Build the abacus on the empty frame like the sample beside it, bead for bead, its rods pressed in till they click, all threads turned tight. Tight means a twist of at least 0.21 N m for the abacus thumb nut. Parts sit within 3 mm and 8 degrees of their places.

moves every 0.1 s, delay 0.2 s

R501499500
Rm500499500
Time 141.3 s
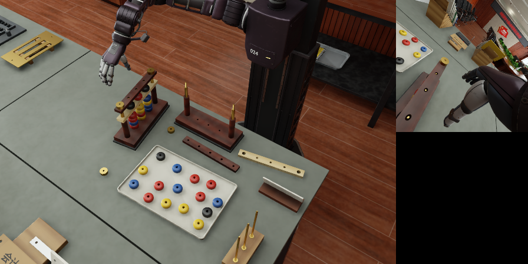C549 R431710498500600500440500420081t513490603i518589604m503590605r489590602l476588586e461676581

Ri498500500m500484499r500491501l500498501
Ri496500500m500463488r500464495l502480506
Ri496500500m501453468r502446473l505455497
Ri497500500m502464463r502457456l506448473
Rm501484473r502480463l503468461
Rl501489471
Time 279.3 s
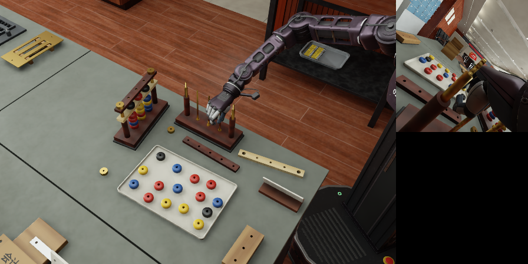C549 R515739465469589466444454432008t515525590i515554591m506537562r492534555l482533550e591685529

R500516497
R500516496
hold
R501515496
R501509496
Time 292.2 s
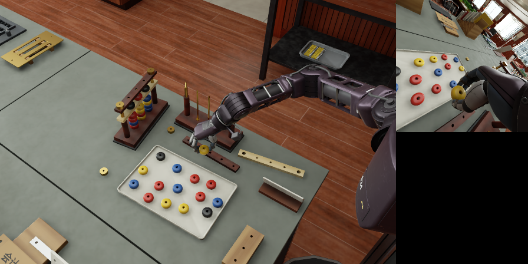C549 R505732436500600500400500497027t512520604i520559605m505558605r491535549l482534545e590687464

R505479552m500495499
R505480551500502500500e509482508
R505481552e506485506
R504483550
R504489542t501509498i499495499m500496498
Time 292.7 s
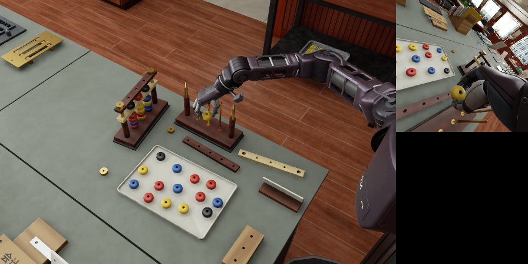C549 R508721464500600500400500499027t512519605i520559605m505559605r491536547l481535543e597678469

R503495530t501508498
R502498516m500497499l501500501
Rt502510498m500496499r500500501
Rt502514497i499493499m500494499
Rt502516496i499492498m500493498r500500499
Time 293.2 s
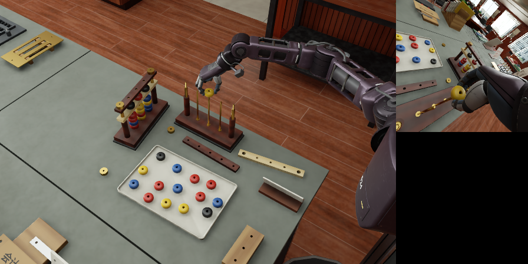C549 R509716484500600499400500500027t512519604i520559605m505559605r491536547l482535543e597675470

Rr500500499l500500499
Rt501513497m500494498
R501502500t501512497i499493498m500495498
R501506501i499494499
R501511500
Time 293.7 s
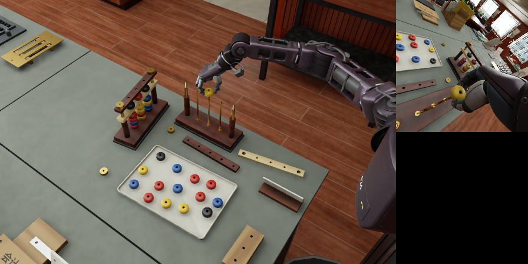C549 R509716484500600500400500500027t513520604i520559605m505558605r491536547l482535543e597675470

R500515499t501513497i499493499
R500522499t501513497m500494498
R500531499
R501535499t500507499i500496499m500497499
R501533499t500501500i500501500m499500500
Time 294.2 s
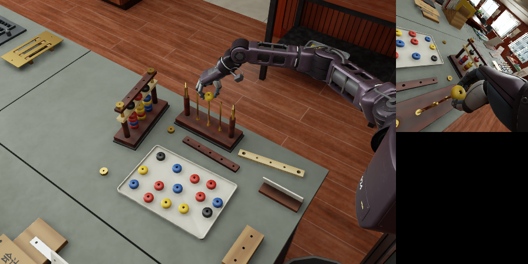C549 R509723484500600500400500500027t513520604i520560605m505558605r491536547l482535543e597678469

R501523499t500498500i500502500m500502500
R501511499t500496500i500504500m500504500
R501502499t500496500i500504500m501504500
Rm500504500r500500501l500500501
Rr500500503l500499503
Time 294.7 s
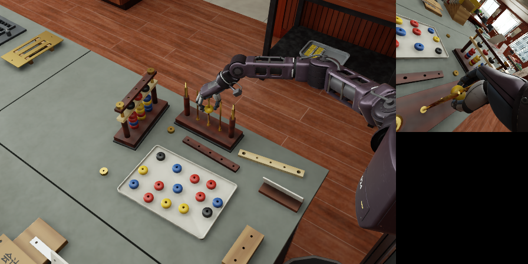C549 R510737485500600500400500500031t513517604i520562606m505561605r491536547l482535543e596684467

Rt500499500r500499503l500499502
R500497499r500498506l501498504
R500488499l500499502
R501478499r500500503
R501468499r500500502l500500501
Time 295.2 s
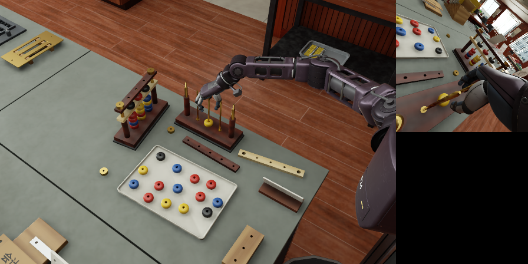C549 R510737484500600500400500500038t513514604i520565605m505565605r492534552l482533546e596683467

R500461497
R500462491l501500501
R499467483500499500500r500500501l500500501e503486504
R497478469500497500500l500500501e501489503
R496489456500496500500l500500501e500496501
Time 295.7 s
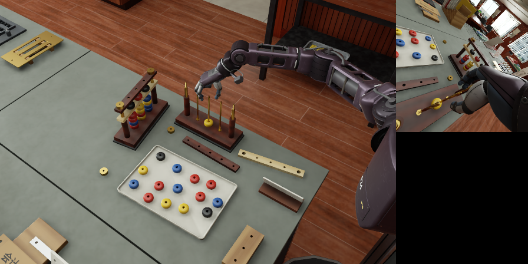C549 R509721483500600500400500500038t513514604i520565605m505565605r492534555l482533548e597678469

R496501449500496500500l500500501
R496509446500496500500
R496515446500496500500
R495518447499496500500l501500501
R495520448499496500500
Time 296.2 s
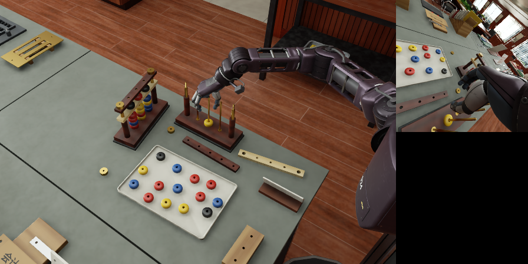C549 R507717462500600501400500494038t513514604i520565605m505565605r492534556l482533549e597677470

R495522450500495500500
R496525450500495500500
R496526451500496500500
R496528452500496500500
R497530454500496500500
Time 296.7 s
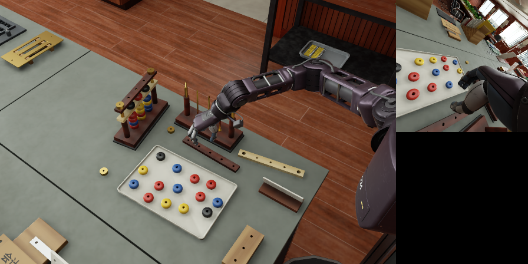C549 R504728435500600500401500486038t513514604i520565605m505565605r492534556l482533550e589685464

R497533457500496500500
R497536460500496500500e487520480
R498533470500497500500
R499528481500498500500
R500517490
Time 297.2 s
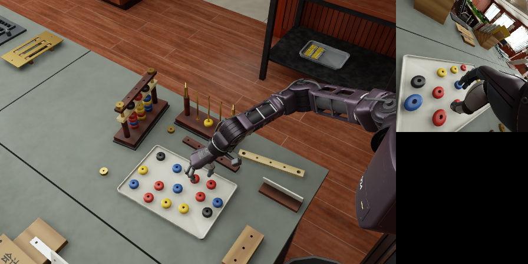C549 R502747411500600500402500478038t513514604i520565605m505565605r492534556l482533550e580698452

hold
hold
hold
R500509500
R500518500t500505500i500495500m500495500
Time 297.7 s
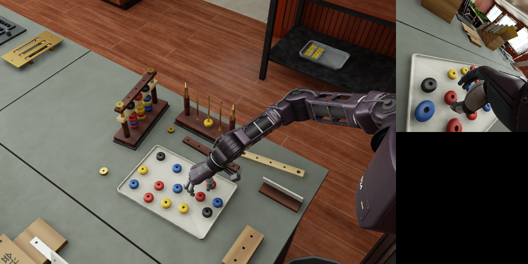C549 R502753407500600500403500477038t513514604i520565605m505565605r492534556l482533550e579701450

R500522499
R500519499t500505500i500494500m500495500
R501511499i500498500m500499500
Rt500507499i499496499m500497499r500500499l500500499
Rt501510498m500496499r500500497l500500498
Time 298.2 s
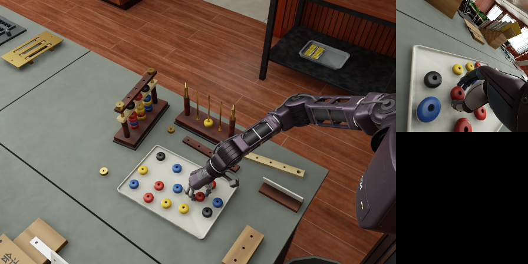C549 R501762407500600500403500477029t513518605i520560606m505560605r492534556l482533550e580704448

R500500499t501511498i499495499m500494499
Rt501512497i500494499m500493498l500500498
Rt501513497r500500498l500500498
R501499499t501514497i499493499m500492498r500500498
R501494499r500500498l501500498
R500487501m500493498r500500498
R501474510500501501500t501511498i499495499m500494498r500500498l500501498
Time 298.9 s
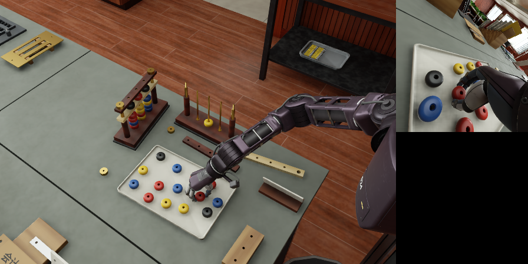C549 R502762407500600500403500477027t513520604i520558605m505559605r492534552l482533547e580704448

R502464520500502500500t500509498i500497499m500496498r500500498
R504461533500503500500t500506499i500498499m500497499r500501498
R505463541500504500500t500505499r500501499
R505465546500505500500t500506499r500501500
R505468547500505500500t501509498i499496499m500495498e517473522
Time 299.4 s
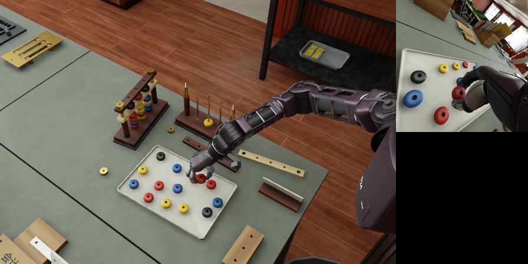C549 R503746418500600500402500481028t513519605i520559605m505560605r492534549l482534544e583697455

R505469549500504500500t501511497i499495499m500494498r500501499
R505472550500504500500t501512497l500501499
R505473551500505500500t501514497i499494499m499493498
R505474551500505500500t501515497i499493499m499492498r499501499
R505474552501505499500l500500499
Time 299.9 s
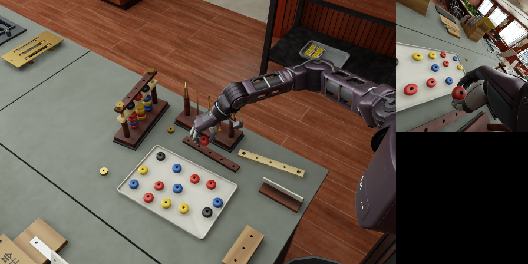C549 R505731444500600500401500489027t513520604i520559605m505560605r492535548l482535544e592685466

R506476552501505499500
R506478552500505500500t501512497i500494499m500493498
R505481551500504500500t500509498i500496499m501495498
R504488543501503500500t500507498i500497499
R504495531501502500500t500506499i500498499m500497499r500500501l501500501
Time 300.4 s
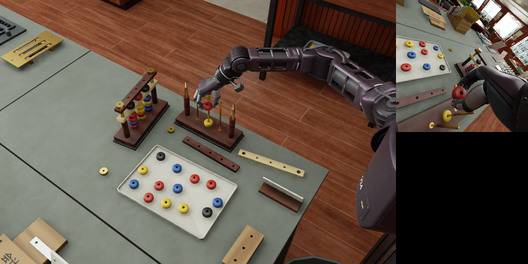C549 R508718472500600499400500498027t513520605i520559606m505559605r491536547l481535543e598677470

R502498517t500506499r500499501l501499502
R501499505t500510498i499496500m500495499
Rt501514497i499494499m500493498l500500501
Rt501515497m500492498r500501499l500501499
Rt501513497m500493498
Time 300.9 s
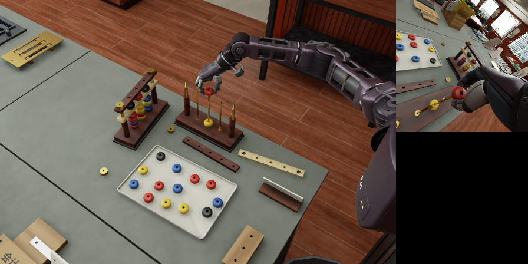C549 R509716484500600500400500500027t512519604i520559605m505560605r491535548l482534544e597675470

Rt501511497i499496499m500494498
Rt501508498i499497499m500495498r500500499
Rt500507499m500496499
Rt500508498m500495498r500499500
Rt501512497i500495499m500493498
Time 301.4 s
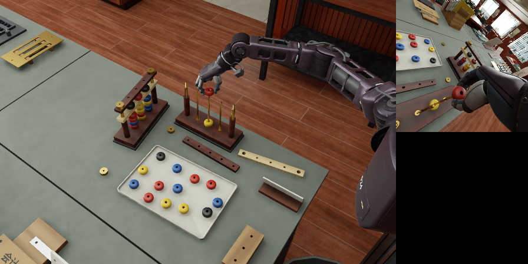C549 R510716484500600500400500500027t513519604i520559605m505560605r491536547l482535543e597675470

Rt501514497r500501500
Rt501515497i499494499m499492498
R501502498
R501506497
R501511497t501512497m500493498
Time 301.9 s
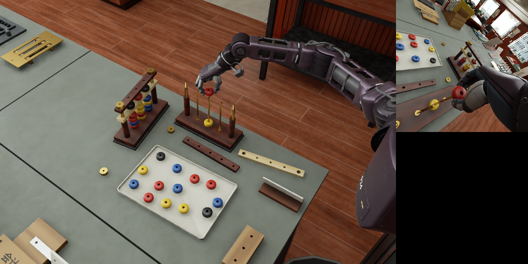C549 R510716484500600500400500500026t513520604i520559605m505560605r491537547l482535543e597675470

R501515498t500509498i500496499m501495498
R501522499t500508498
R501531499t500506499i500497500m500496499r500499500
R501535499t500503500i500499500m500498500
R501533498t500501500i499500500m499500500r500501500e497510496
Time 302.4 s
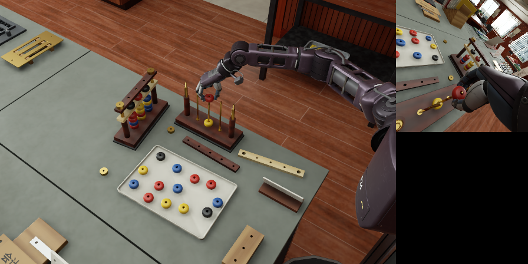C549 R510725483500600500400500500027t512520604i520559605m506560605r491537547l482535543e597678469

R501523499t500498500i500502500m500502500r500501500
R501511499t500496500i500504500m500504500
Rt500494500i500505500m500505500r500500501l500500501
Rt500496500m500503500r500498504l501498503
Rm500501500l500499503
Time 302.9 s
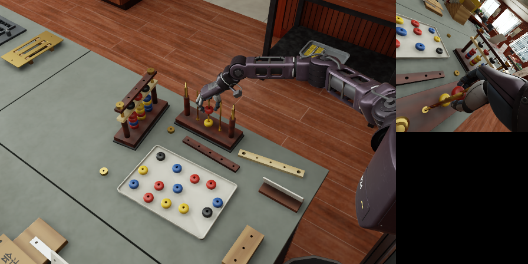C549 R510738484500600500400500500033t512517605i520562606m505563606r492537548l482535543e596683468

Rr500498505l501498503
R500497498r500499504l500498503
R500486498r500499503
R500475499r500500502l500500501
R501466499l500500501
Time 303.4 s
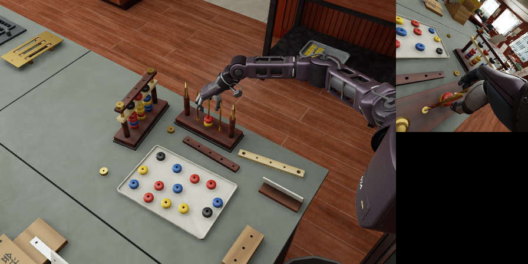C549 R510737483500600500400500500039t512514605i520565606m505565606r492534554l482532548e596683468

R500464497r500500501
R498469487l500500501
R494478474500499500500
R491490460500497500500
R488499449500496500500
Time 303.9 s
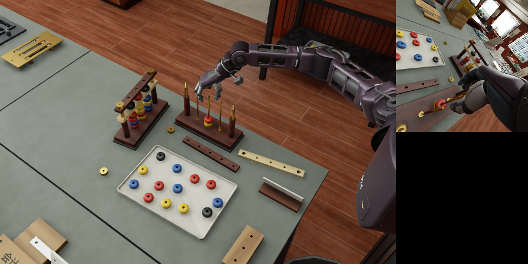C549 R509721480500600500400500500039t512514605i520565606m505565606r492534555l482532549e598677470

R487507443500496500500
R487511443499496500500e485507493
R488513444499496500500e482509491
R488514445500496500500
R488517445500495500500
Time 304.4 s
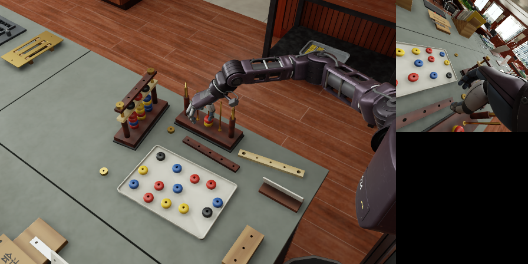C549 R502723454500600500400500493039t512514605i520565606m505565606r492534555l482532550e592679467

R488519445500495500500
R488520446500496500500
R488521447500496501500
R488523447500496501500
R489525448500496500500
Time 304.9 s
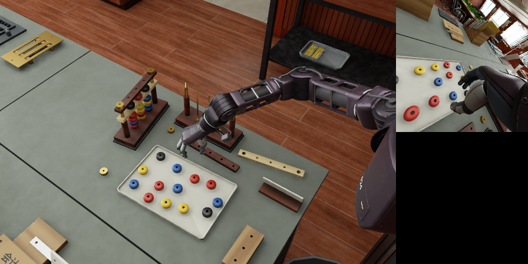C549 R495732426500600500401500485039t512514605i520565606m505565606r492534555l482532550e580687459

R490528451500496500500e479516471
R490531454500496500500
R492530465500497501500
R496527477500498501500
R499516489
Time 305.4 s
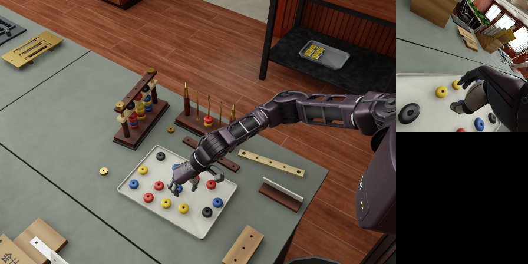C549 R489747400501600500402501478039t512514605i520565606m505565606r492534555l482532550e569697444

R500505496
hold
hold
R501508499
R501518499t500506500i500494500m500494500
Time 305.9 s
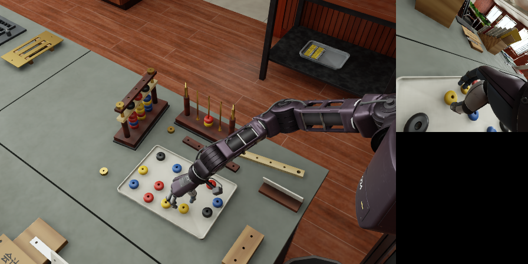C549 R488753396500600500403500477039t512514605i520565606m505565606r492534555l482532550e567701438

R500521499
R500518499i500494500m500494500
R501511499t501504499i500497499m500498499l501501500
R501504499t501509498i499496499m500496498r500500498l501501499
Rt501510498i499496499m500495498l501501498
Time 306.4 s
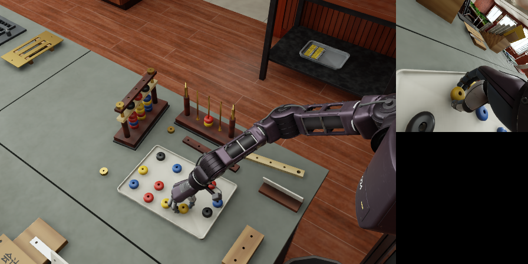C549 R488762396500600500403500477029t512518605i520559606m505560606r492534555l482532550e567704436

Rt501511498i499495499r500500497
Rt500511498m500494499l500500498
Rt500513497i500494499m500493498r500500498l500500498
R501499499t501514497i500493499r500500498l500500498
R501494499
R501488502r500500498l500500498
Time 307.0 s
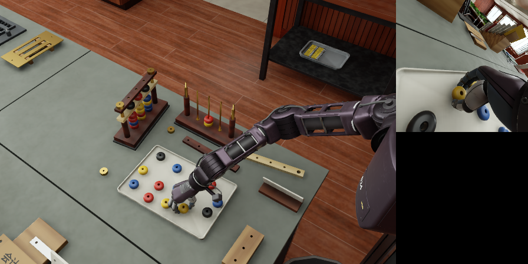C549 R488762396500600500403500477027t512520604i520558605m505560605r492534552l482533547e568704435

R503479514500501500500t501511497i499495498m500494498r500500498
R507472528500502500500t500509498i499496499m500495499r500500498l500501498
R510469539500503500500t500507498i499497499m500496499r500501498e514481532
R512470545500503500500t501509499m500495499e517478534
R512472547500504499500t501510498i499496499
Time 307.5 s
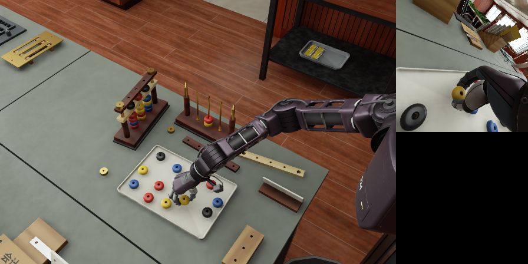C549 R489754402500600500402500479027t512519604i520558605m505560605r492534549l482534544e570701442

R512472547500504499500t501512497i499495499m500493498r499501499
R512473548500504500500t501511497m500494498l500501499
R512474548500504500500t501510498
R512474549500504500500r500501499
R512474550500504500500t500512498m500493498
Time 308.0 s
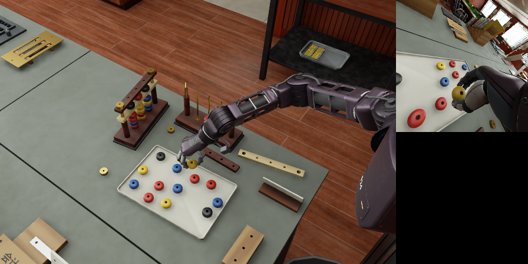C549 R496740427500600500401500485027t513520604i520558605m505560605r491535548l482535543e580690457

R512475550500504500500t500512497
R512476549500504500500m500494498
R512476550501505500500t501511497
R513477550501505499500t501510498i500496499
R513478551500504500500
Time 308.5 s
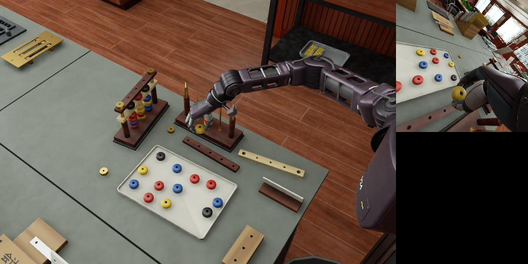C549 R502726454500600499400500493027t512520604i520558605m505559605r491536547l482535542e592681467

R512481549500503500500t501512497i499495499
R510487541501503500500e506489504
R507494529
R505498515t500513497i499494499m500493498
R502499504
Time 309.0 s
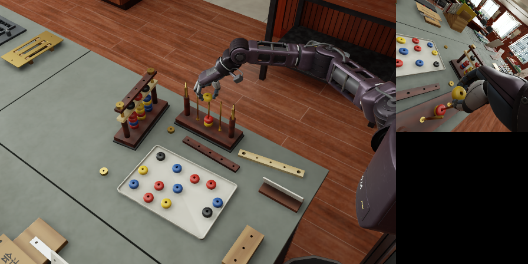C549 R508717479500600500400500499027t513520604i520558605m505559605r491536547l482535542e597675470

hold
hold
R500504497t501512498i500495499
R500509497
R500514498t501511498m499494498
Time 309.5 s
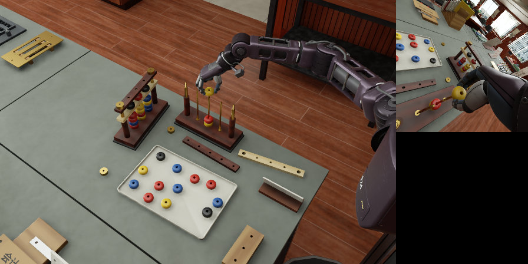C549 R510716484500600500400500500026t512520604i520558605m506560605r491536547l482535542e598674470

R500518499t501509498i499496499m499495499
R501527498t501507498i499497499m500496499
R501533498t500505499i499498499m500497499l500500501
R500534499500500500500t500502500i500499500m500499500l500500501
R500529499t500499500i501501500m500501500l500500499
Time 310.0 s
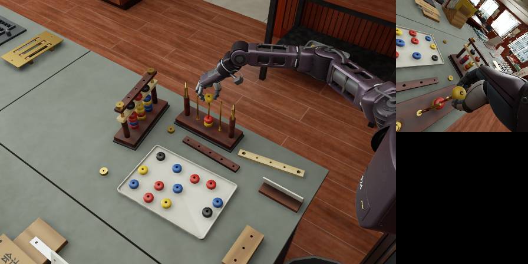C549 R509725483500600500400500500027t512519604i520558605m505560605r491536547l482535542e597678469

R501517499t500497500i501503500m500503500l500500499
R501506498t500495500i500505500m500505500
Ri499505500m500505500r500499504l500500502
Rm500502500r500499503l501499503
R501496499t500499500r500498506l501499504
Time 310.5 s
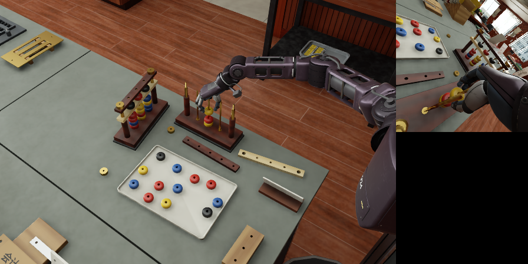C549 R509737483500600500400500500033t512516605i521561605m505563606r491536547l481535542e596683468

R500485499r500500503l501498505
R500472499r500500503
R501466499r500500502l500499503
R500467497
R496477486r500500502l500500501
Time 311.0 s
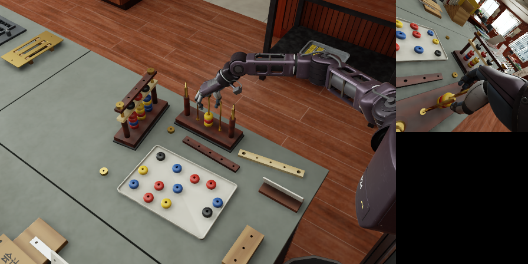C549 R509732483500600500400500500039t512513605i520565605m505565606r492535553l482533548e597681468

R490489473500498500500r500500501
R485501460500497500500e489500497
R482508453500496500500e485504494
R482512450500495500500
R482514449500495500500
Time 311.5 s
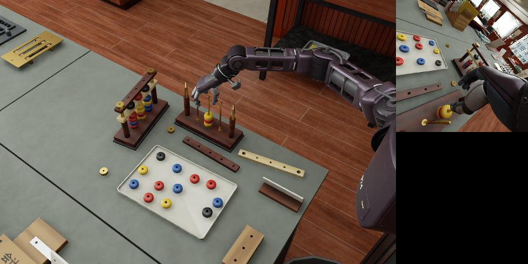C549 R506723474500600500400500498039t512513605i520565605m505565606r492534555l482533550e595678469

R482515450500495500500
R482516451500495500500
R482519451500495500500
R483520451500495500500
R483521453500495501500
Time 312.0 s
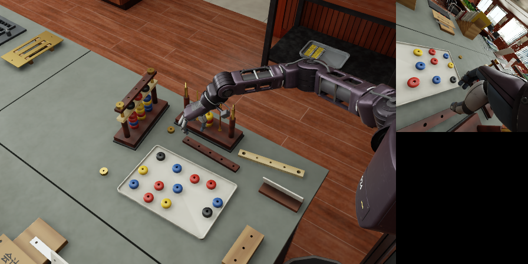C549 R496730448500600500401500489039t512513605i520565605m505565606r492534555l482533550e584684462

R483523454500495501500
R484526456500496500500e478513475
R486529459500496500500
R489528469500497501500
R494526480500498501500
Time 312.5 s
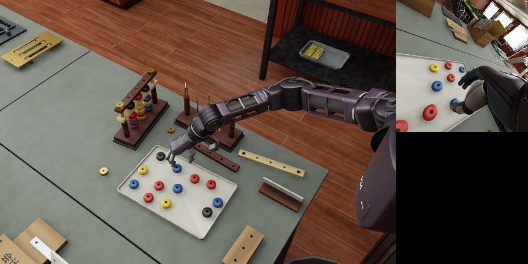C549 R486743424501600500402501481039t512513605i520565605m505565606r492534555l482533550e572692450

R498515491500499500500
hold
hold
hold
hold
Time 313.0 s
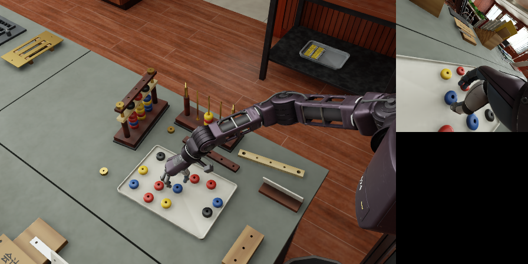C549 R483753415500600500403500477039t512513605i520565605m505565606r492534555l482533550e567696442

R500509499
R500518499t500505500i500495500m500494500
R500522499
R500518499t500505500i500495500m500494500
R501511499i500499500m500498500
Rt501508499i500497500m500496499
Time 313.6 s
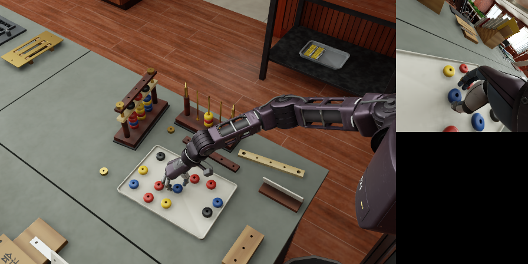C549 R482759415500600500403500477032t512517605i520561605m505561606r492534555l482533550e567699440

Rt501513497i499495499m500494498r500500498l501500498
Rt501515496i499493498m500492497
Ri499494498r500500498
Rt500509498i500495499m500493498r500500498l500500498
Rt500510498r500500498
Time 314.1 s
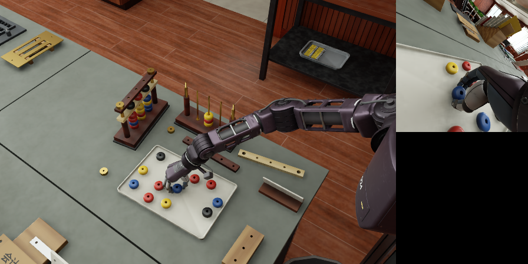C549 R482762415500600500403500477027t513520604i520559605m505559606r492534553l482533548e567700439

R501494499r500500498l500500498
R502487501r500500498l501501498
R507477511500501500500r500500498
R513470521500502500500i499496499r500500498l500500498
R519467530500503500500r500501498l500500498
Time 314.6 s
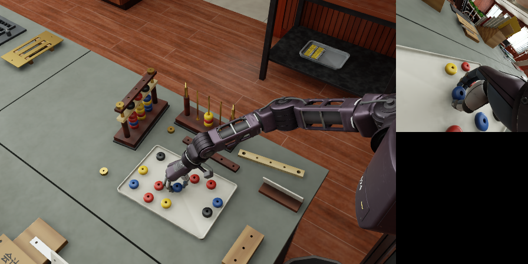C549 R483760416500600500403500477027t512519604i520558605m505559605r492534551l482533546e567699440

R523467535500504500500e525481534
R524468538500505500500t501513497i499495499m500492497r500501499l500501499
R524469538500505500500r500501499
R524470538500504500500
R525470539500504500500t501514497i500494499l500501500
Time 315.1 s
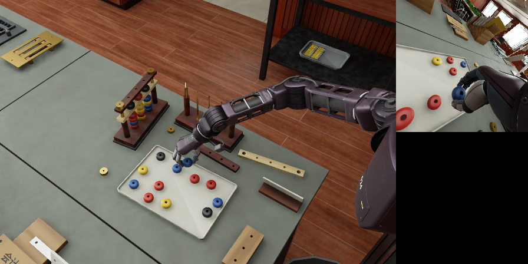C549 R492744432500600500401500484027t512519604i520558605m505559605r492535548l482534543e578691456

R525471539500505500500
R525472539500505499500
R525473539500504499500t501511498i499496499m500494498
R524473540500504500500t501509499i499497500m500495499
R525474541500505500500t501508499i499498500
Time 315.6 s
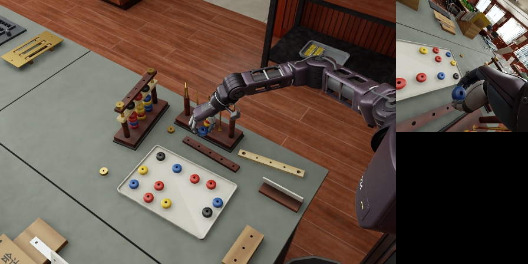C549 R505729453500600500400500492027t512519604i520558605m505559605r492536547l482535543e594681467

R524477539500505500500
R520484533t500506499m500496499r500500501l500499501
R515492524500502499500t500505499i500498499r500499502l500499502
R508497513
Rt500504499i500499499m500497499r500499502l501499502
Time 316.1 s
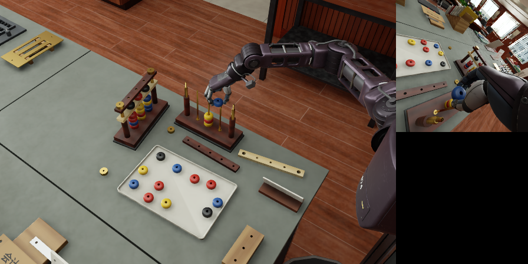C549 R518717473499600500400499499028t513519605i520558606m506559606r492536548l482535543e608673473

Rt500506499
Ri500498500m499496499
R501501499t500510498i499496500m499494498
R501505499t500511498r499501498l500501499
R500509498m500494498
